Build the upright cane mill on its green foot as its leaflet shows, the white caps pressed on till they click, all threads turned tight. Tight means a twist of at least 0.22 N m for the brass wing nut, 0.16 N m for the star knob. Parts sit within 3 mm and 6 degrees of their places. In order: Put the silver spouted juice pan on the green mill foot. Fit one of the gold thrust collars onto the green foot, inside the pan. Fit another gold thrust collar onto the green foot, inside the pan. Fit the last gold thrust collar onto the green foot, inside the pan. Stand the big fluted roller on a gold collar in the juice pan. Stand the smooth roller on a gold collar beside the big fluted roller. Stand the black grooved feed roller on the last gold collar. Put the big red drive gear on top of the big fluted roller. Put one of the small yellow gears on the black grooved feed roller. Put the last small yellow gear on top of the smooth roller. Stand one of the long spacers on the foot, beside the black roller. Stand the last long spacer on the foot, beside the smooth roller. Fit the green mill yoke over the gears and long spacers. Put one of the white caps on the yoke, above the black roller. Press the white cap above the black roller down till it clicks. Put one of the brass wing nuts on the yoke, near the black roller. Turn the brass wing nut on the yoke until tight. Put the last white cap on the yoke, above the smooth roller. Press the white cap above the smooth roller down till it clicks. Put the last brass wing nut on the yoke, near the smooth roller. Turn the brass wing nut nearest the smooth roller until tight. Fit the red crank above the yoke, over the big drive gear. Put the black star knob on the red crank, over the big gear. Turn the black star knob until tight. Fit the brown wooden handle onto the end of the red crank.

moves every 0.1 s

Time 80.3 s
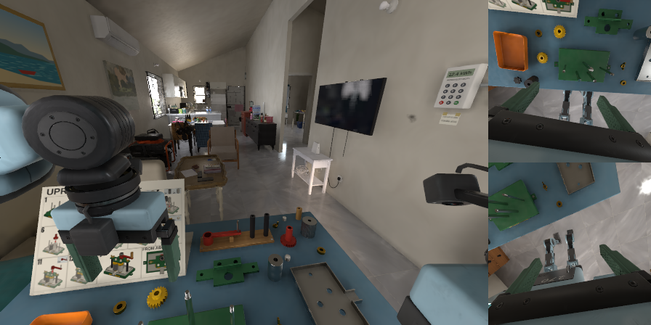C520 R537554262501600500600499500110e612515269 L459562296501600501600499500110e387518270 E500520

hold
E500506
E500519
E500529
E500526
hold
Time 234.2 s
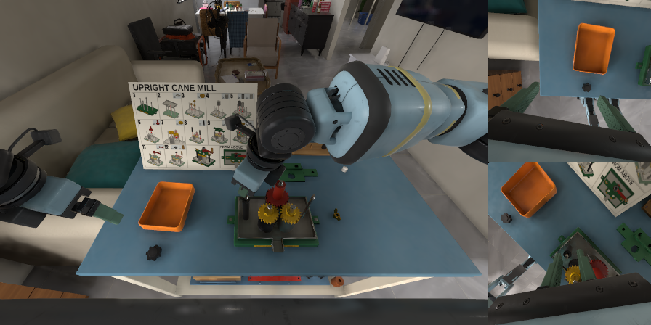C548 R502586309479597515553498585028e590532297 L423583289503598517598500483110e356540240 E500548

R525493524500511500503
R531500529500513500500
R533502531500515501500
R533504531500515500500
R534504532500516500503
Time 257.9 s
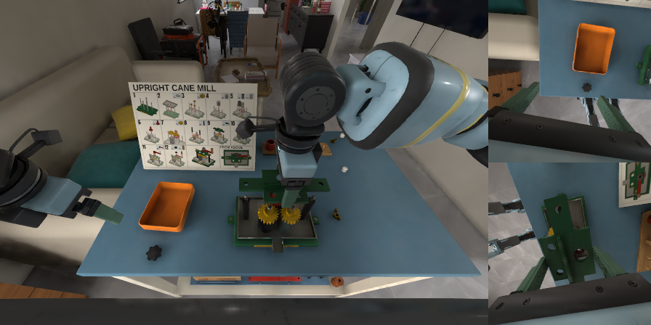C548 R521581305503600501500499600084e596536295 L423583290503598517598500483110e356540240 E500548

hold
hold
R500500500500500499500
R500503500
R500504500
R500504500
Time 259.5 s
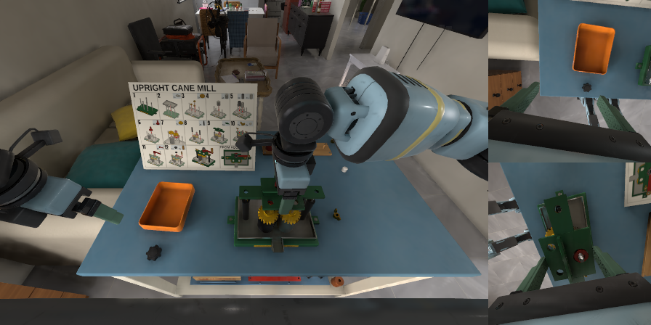C548 R521589305504600501500499600084e596540295 L423583290503598517598500483110e356540240 E500548

R500504499
R500503499
R500503500
R500504500
R500504500
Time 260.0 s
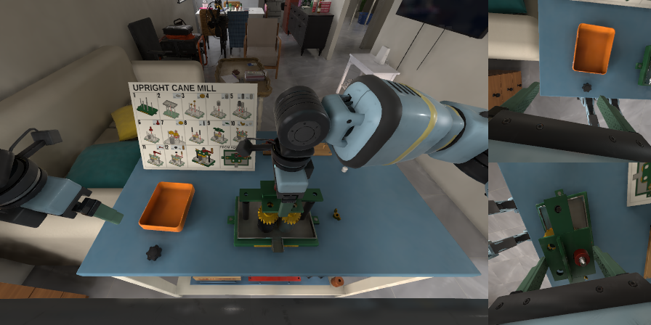C548 R521592305504600501500499600084e596542295 L423583290503598517598500483110e356540240 E500548

R500504500
R500504500
R500504500
R500504500
R500504500
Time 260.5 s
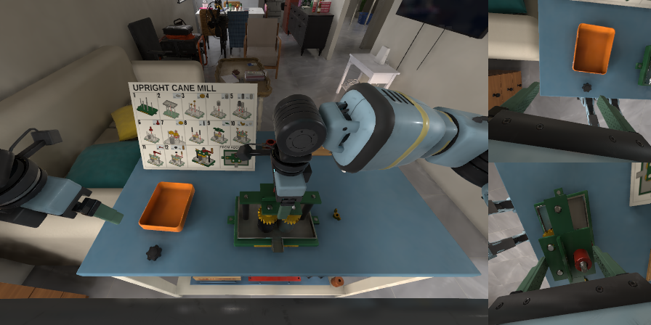C548 R521595305504600501500499600084e596544295 L423583290503598517598500483110e356540240 E500548

R500504499
R500503499
R500501500
hold
hold
hold
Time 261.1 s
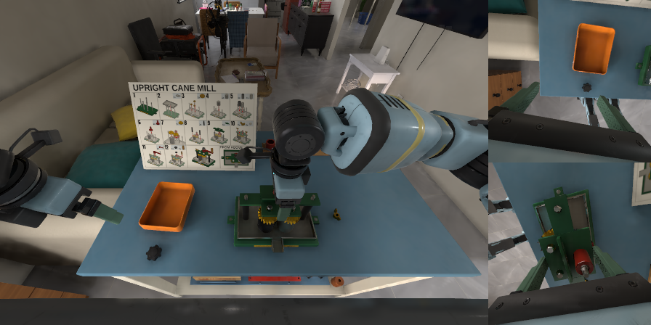C548 R521597305504600501500499600084e596545295 L423583290503598517598500483110e356540240 E500548

R499500500500500500510
R499500500500500500508
R500500499
hold
hold
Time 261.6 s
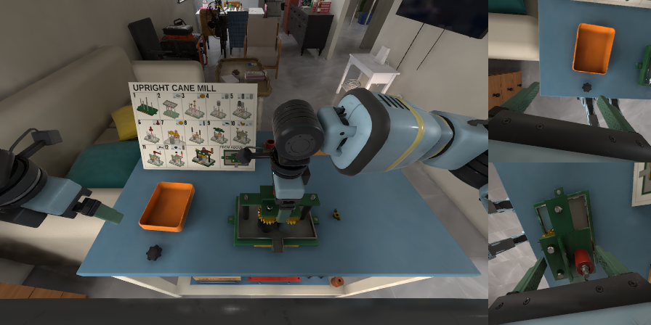C548 R521596305504600501500499600092e596545295 L423583290503598517598500483110e356540240 E500548

hold
R500494500
R501487501
R502478502e500484500
R505473503500499500490
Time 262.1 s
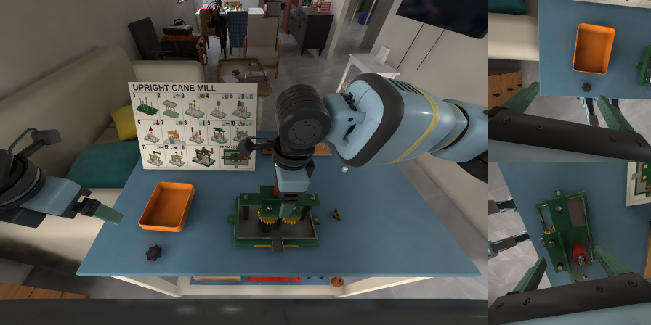C548 R522589305504600501500499600092e596541295 L423583289503598517598500483110e356540240 E500548

R514477509500498500500
R524486516500498500482
R531494521500498500500
R535498524500497501486
R535500525500496501500
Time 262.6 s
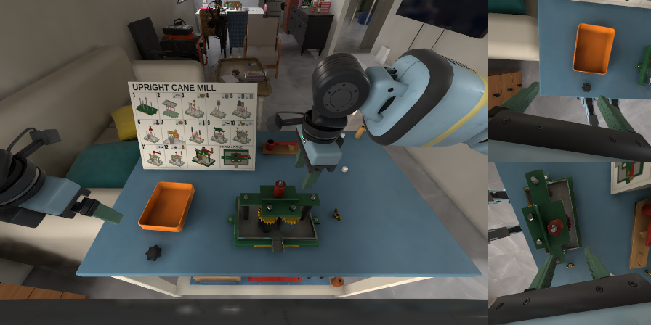C548 R537584315502600501495499600054e606538290 L423583289503598517598500483110e356540240 E500548

R534500524500496500486
R534503524500497500500e518500487
R534506523500497500493
R533512523501497500500
R531518522500497500500
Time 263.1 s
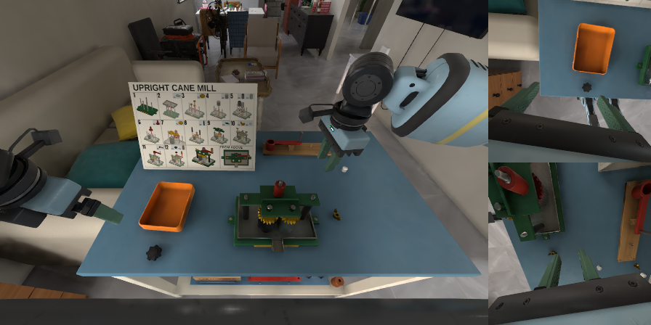C548 R555588328502600501489499599034e616541283 L423583290503598517598500483110e356540240 E500548

R531521523500497500500
R531523522500497500500
R532523522501497501500
R531523522501496501500
R531523522500496500500
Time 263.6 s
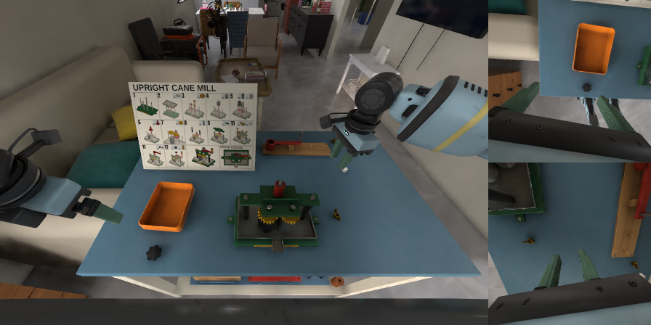C548 R572600340501600501482500598034e620546279 L423583290503598517598500483110e356540240 E500548

R530523522500497500500e501505499
R530523521500497500500
R531522522501497500500
R529522521501497500500
R527520519500497500500
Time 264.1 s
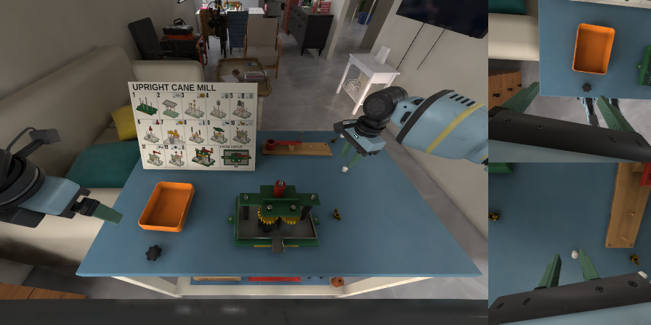C548 R589612351501600500476500597034e619550280 L423582289503598517598500483110e356540240 E500548

R521515514500498500500
R513510510
R506505505501499500500
hold
R500500500500500500500
R500500500
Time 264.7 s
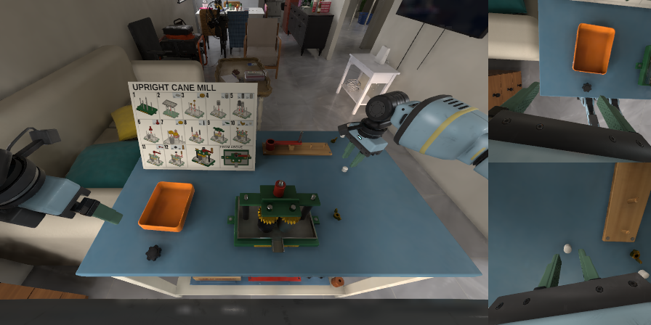C548 R594616355500600500474500597034e617552281 L423582289503598517598500483110e356540240 E500548

hold
hold
R500505498
R500511497
R500517497
R500520498
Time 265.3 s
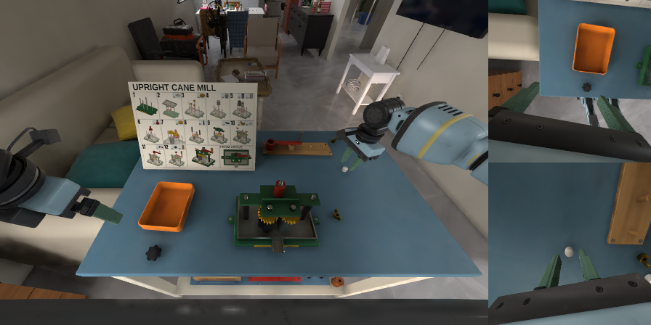C548 R594621354500600500474500597034e617554281 L423582289503598517598500483110e356540240 E500548

R500518499
R500512500
hold
hold
R500500500500500500466
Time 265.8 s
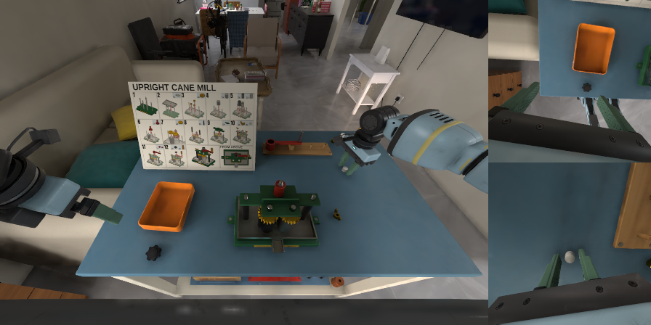C548 R594626354500600500474500597034e616557281 L423582289503598517598500483110e356540240 E500548

hold
hold
hold
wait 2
R499494500e501494500
R498487499500499500500
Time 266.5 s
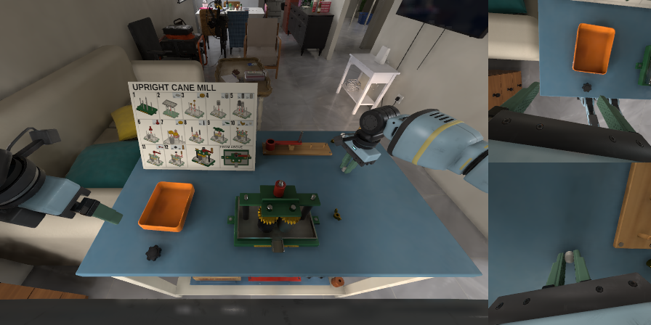C548 R594625354500600500474500597017e616556281 L423582289503598517598500483110e356540240 E500548

R493479495500497500500
R487474490500494500500
R481471486500490500500
R475472482500487500500
R473473481500486500500
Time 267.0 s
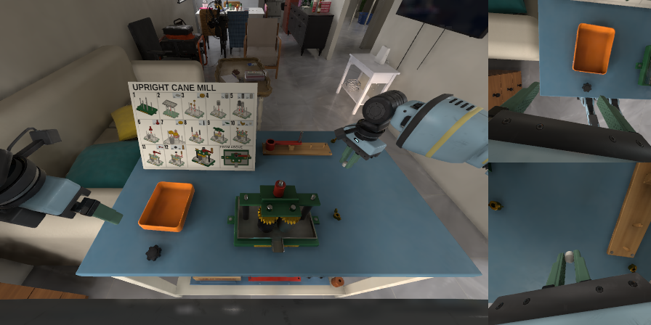C548 R586611348500600501460499592017e620551279 L423583289503598517598500483110e356540240 E500548

R472473480499485500500
R472473480499485500500e501487500
R472474480500486501500e500486501
R472473480500486501500
R472473480499486500500
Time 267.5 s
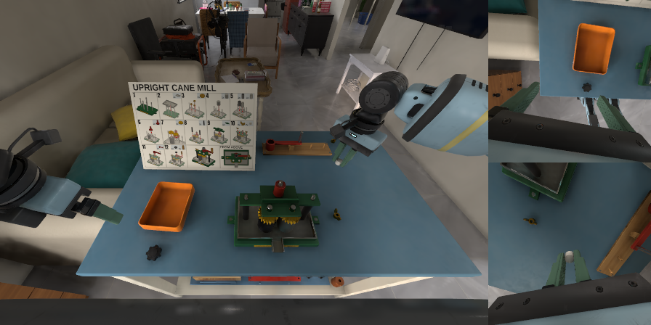C548 R570597337500600501437499577017e621544278 L423583289503598517598500483110e356540240 E500548

R472474481499486500500
R471473481500486500500
R472473480500486500500
R472473480500486500500
R471475480500485500500
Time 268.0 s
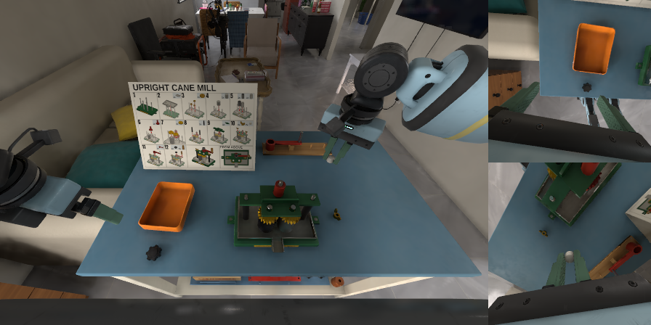C548 R555582326500600501419500558017e617539282 L423583289503598517598500483110e356540240 E500548

R471478479499486500500e488488509
R469484478499486500500e486488510
R468490478500486500500
R466495477500486500500
R465499476500486501500
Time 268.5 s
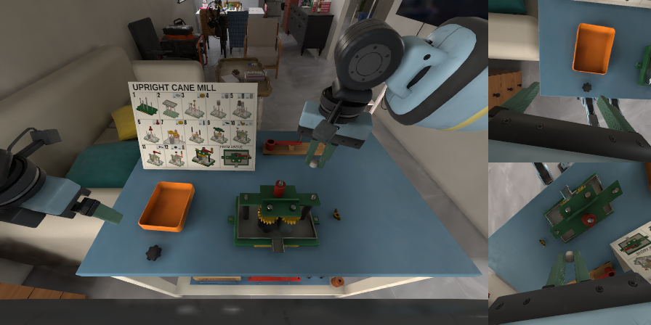C548 R538574314500600500406500534017e609534288 L423583289503598517598500483110e356540240 E500548

R466504476500486501500
R468508477500487500500
R470513479500487500500
R471519481499487500500e479506511
R476521484499489500500
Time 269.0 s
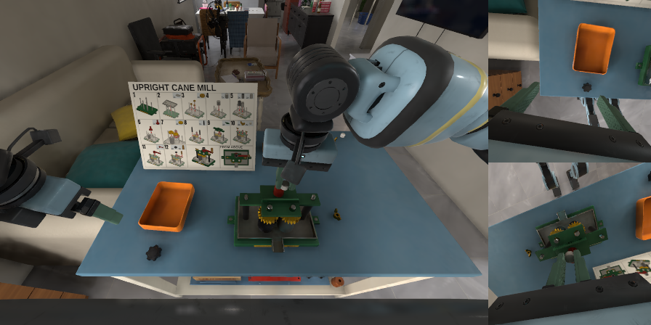C548 R520580302500600500400500509017e596536295 L423583289503598517598500483110e356540240 E500548

R481520487500491500500
R490515492500495501500
R496509497500498501500
R499504500
hold
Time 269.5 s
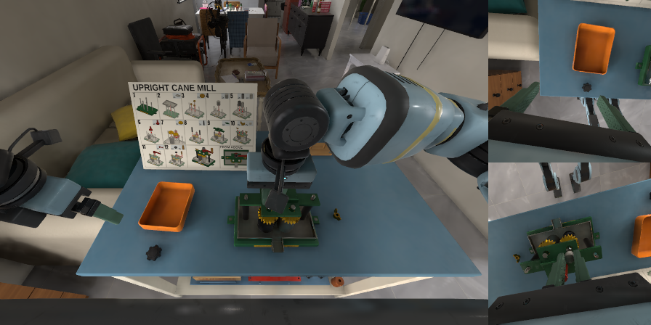C548 R515587299499600500400499500017e592539297 L423583289503598517598500483110e356540240 E500548

R500500500
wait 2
R500501500
R500503499501500499500
R500504499
R500505499
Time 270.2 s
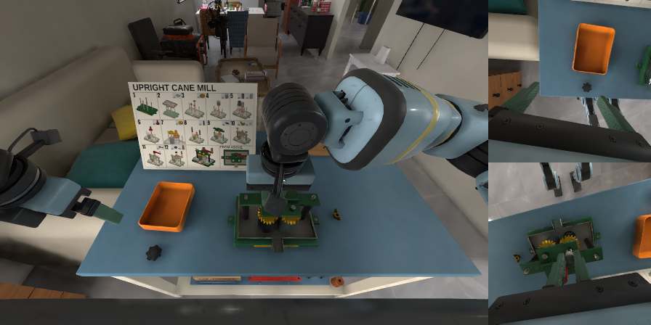C548 R515588298500600501400500500017e592540297 L423583289503598517598500483110e356540240 E500548

R500505500
R501505500
R500504500
R500504500
R500504500
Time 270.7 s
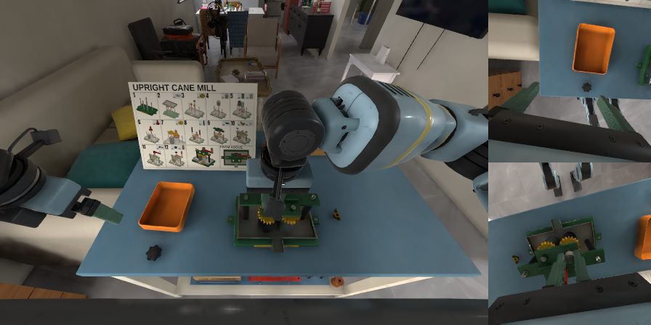C548 R515590298500600501400500500017e592541297 L423583289503598517598500483110e356540240 E500548

R500503500
R500503500
R500504500
R500505500
R500505500
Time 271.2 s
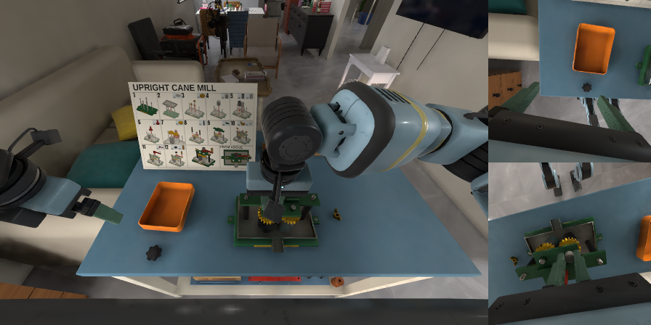C548 R515592298500600501400500500017e592543297 L423583289503598517598500483110e356540240 E500548

R500505500
R500505500
R500500500
hold
hold
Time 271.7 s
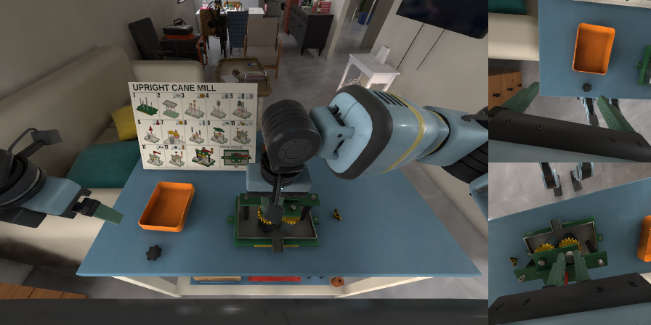C548 R515593298500600501400500500017e592543297 L423583289503598517598500483110e356540240 E500548

hold
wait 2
R500500500500500500510
R500500500500500500507
hold
R500495500
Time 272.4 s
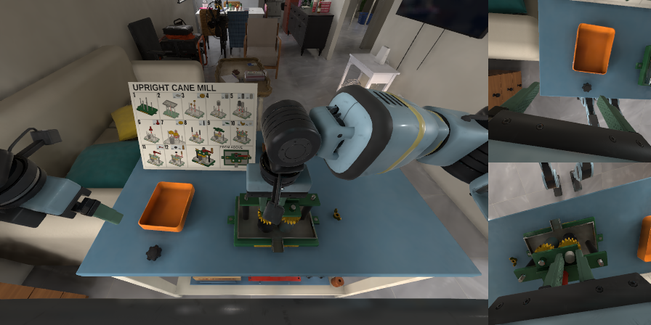C548 R515593298500600501400500500024e592543297 L423583289503598517598500483110e356540240 E500548

R500489500
R499490500
R499495500
R499498500
hold
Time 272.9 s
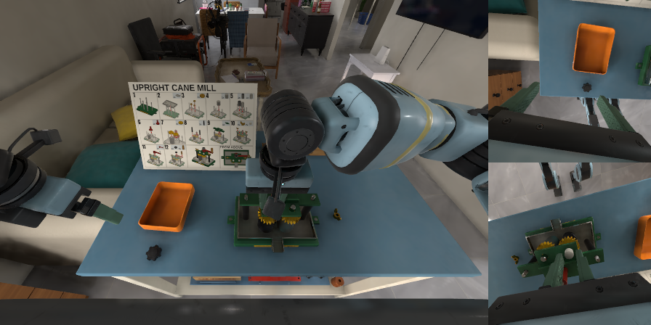C548 R514590298500600501400500500024e591541297 L423583289503598517598500483110e356540240 E500548

hold
R500500500500500500476
hold
hold
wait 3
R500501500
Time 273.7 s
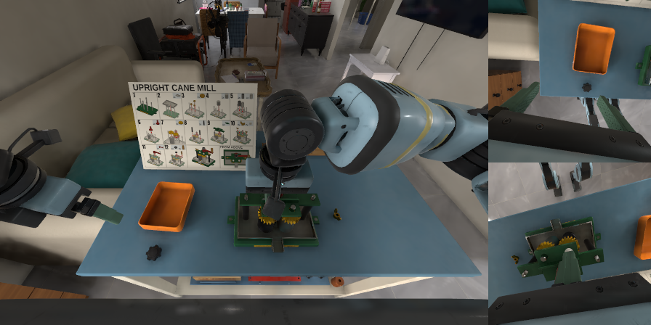C548 R514590298500600501400500500000e591541297 L423583289503598517598500483110e356540240 E500548

R500503500
R500504500
R500505500
R500505500
R500507500
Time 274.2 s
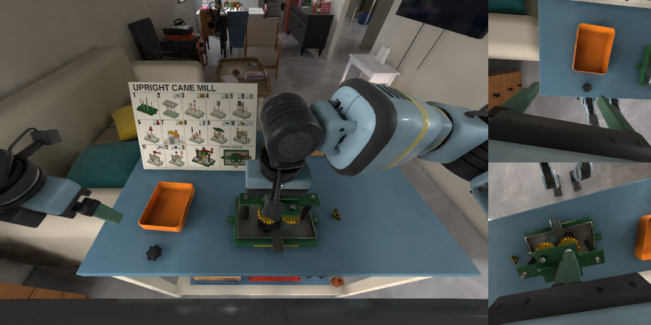C548 R514591298500600501400500500000e591542297 L423583290503598517598500483110e356540241 E500548

R500509500
R500511500
R500513501
R500515501
R500517501
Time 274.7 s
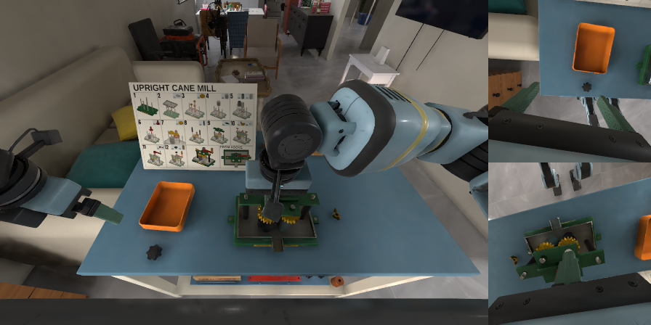C547 R514591299500600502400500500000e591543298 L423583290503598517598500483110e356540241 E500548

R500501501
hold
hold
hold
hold
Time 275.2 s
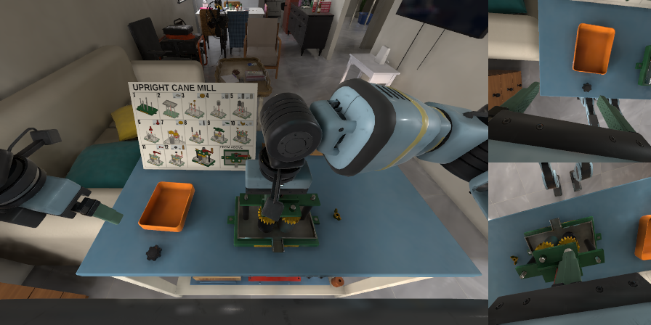C548 R514591299500600501400500500000e591542297 L423583289503598517598500483110e356540240 E500548

hold
R502496499
R505490500500500500510
R514484503500500500508
R525482504500500500513
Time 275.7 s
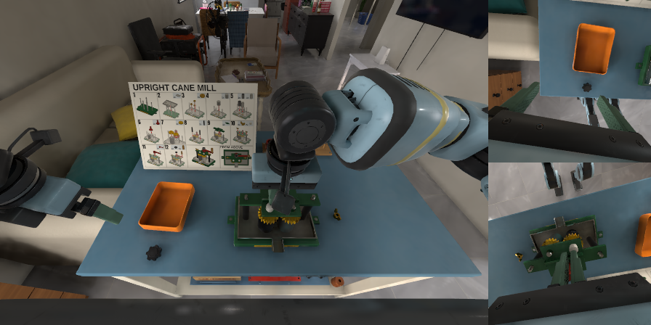C548 R519586299500600501400500500006e594540296 L423583289503598517598500483110e356540240 E500548

R535485506
R540489507500499500511
R542492508e537497478
R542495507499500500508e535497476
R541499507
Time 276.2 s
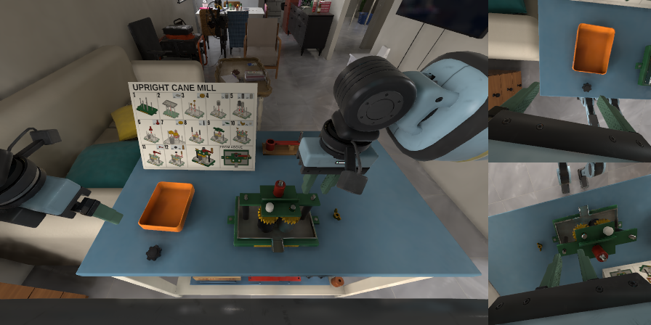C548 R540581303500600500400500500031e613539285 L423583290503598517598500483110e356540240 E500548

R539504507
R534514507
R529524506
R525532504
R523537504
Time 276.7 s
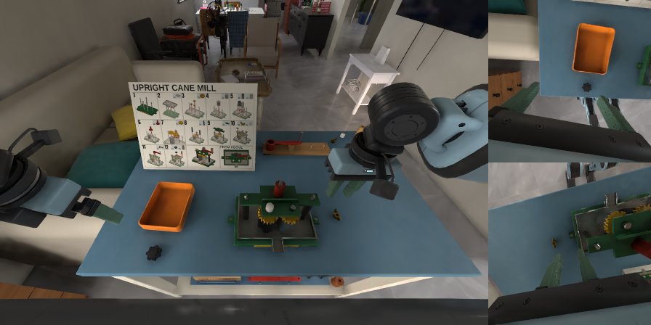C548 R557593306500600500400500499031e626544273 L423583290503598517598500483110e356540240 E500548

R522539504
R521539504e511511484
R521539504500499500500
R520535504
R515527503
